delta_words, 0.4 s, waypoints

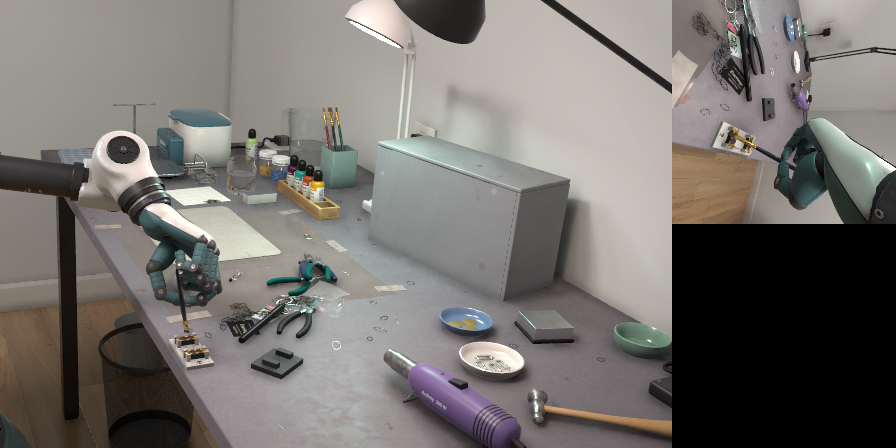R -162 480 1004, 3 77 -64, 100 1 5, 0, tips 17 36 106, 19 53 108, 6 43 71, -9 40 62, -22 39 57. Base. Camera 1313, 3 33 95, 100 -8 0

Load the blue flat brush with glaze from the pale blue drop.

R right 7 down 2 near 15 tipaway 0t500501499i500499499m500500500r500500500l501501500
